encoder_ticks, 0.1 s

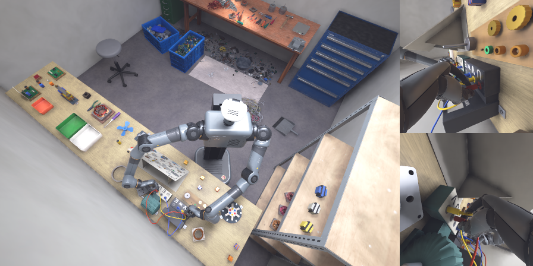R joints 48 87 -119 64 9 85 -46, 391 -483 87, 61 54 -58, -69 72 -6, 0, tips 25 40 123, 25 62 123, 6 40 64, -13 38 60. L joints 56 1 -55 51 104 -50 -139, 553 -252 83, 44 -68 -59, 84 53 1, 0, tips 23 -40 123, 25 -63 124, 6 -40 65, -13 -38 60. Torso joints 732. Base. Camera 590 -193 1517, -43 2 -90, -1 100 2
2593,3040,695,2781,2147,3011,1525,0,25,40,123,25,62,123,6,40,64,-13,38,60,2683,2056,1417,2634,3232,1484,464,0,23,-40,123,25,-63,124,6,-40,65,-13,-38,60,732,0,0,2048

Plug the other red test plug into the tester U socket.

2593,3041,695,2782,2146,3011,1527,0,28,60,115,24,47,117,6,40,64,-13,38,60,2683,2054,1418,2628,3233,1482,460,0,26,-57,117,24,-48,118,6,-41,66,-13,-38,60,732,0,0,2048
